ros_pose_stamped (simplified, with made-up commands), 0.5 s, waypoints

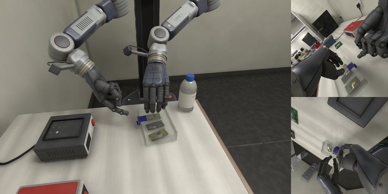R 693 -150 119, 21 97 -10, 13 -14 -98, 0, tips 33 78 94, 29 110 121, 5 40 64, -10 38 59, -22 38 55. L 718 -85 77, 32 -8 -94, -92 18 -33, 11, tips 15 -34 124, 21 -60 125, 4 -60 125, -12 -60 122, -28 -62 109. Camera 1113 -129 410, -80 6 -59, 10 99 -3
right_pose: {position: {x: 0.6925, y: -0.1504, z: 0.1186}, orientation: {x: -0.743, y: 0.020, z: -0.126, w: 0.657}}
right_gripper: {position: 0.0000}
right_thumb: {thumb_x: 0.0330, thumb_y: 0.0782, thumb_z: 0.0945}
right_index: {index_x: 0.0286, index_y: 0.1096, index_z: 0.1209}
right_middle: {middle_x: 0.0052, middle_y: 0.0405, middle_z: 0.0638}
right_ring: {ring_x: -0.0097, ring_y: 0.0375, ring_z: 0.0586}
right_little: {little_x: -0.0221, little_y: 0.0375, little_z: 0.0547}
left_pose: {position: {x: 0.7179, y: -0.0852, z: 0.0774}, orientation: {x: -0.624, y: 0.763, z: -0.135, w: 0.101}}
left_gripper: {position: 0.0107}
left_thumb: {thumb_x: 0.0155, thumb_y: -0.0338, thumb_z: 0.1243}
left_index: {index_x: 0.0210, index_y: -0.0595, index_z: 0.1254}
left_middle: {middle_x: 0.0041, middle_y: -0.0596, middle_z: 0.1253}
left_ring: {ring_x: -0.0125, ring_y: -0.0599, ring_z: 0.1218}
left_little: {little_x: -0.0276, little_y: -0.0620, little_z: 0.1095}

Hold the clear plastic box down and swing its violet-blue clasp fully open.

right_pose: {position: {x: 0.6995, y: -0.1452, z: 0.1143}, orientation: {x: -0.730, y: 0.017, z: -0.130, w: 0.671}}
right_thumb: {thumb_x: 0.0331, thumb_y: 0.0783, thumb_z: 0.0943}
right_index: {index_x: 0.0286, index_y: 0.1097, index_z: 0.1209}
right_middle: {middle_x: 0.0052, middle_y: 0.0401, middle_z: 0.0644}
right_ring: {ring_x: -0.0100, ring_y: 0.0381, ring_z: 0.0584}
right_little: {little_x: -0.0219, little_y: 0.0372, little_z: 0.0550}
left_pose: {position: {x: 0.7208, y: -0.0900, z: 0.0676}, orientation: {x: -0.610, y: 0.774, z: -0.136, w: 0.106}}
left_gripper: {position: 0.0105}
left_thumb: {thumb_x: 0.0153, thumb_y: -0.0332, thumb_z: 0.1245}
left_index: {index_x: 0.0210, index_y: -0.0594, index_z: 0.1256}
left_middle: {middle_x: 0.0041, middle_y: -0.0600, middle_z: 0.1255}
left_ring: {ring_x: -0.0125, ring_y: -0.0604, ring_z: 0.1218}
left_little: {little_x: -0.0275, little_y: -0.0619, little_z: 0.1095}
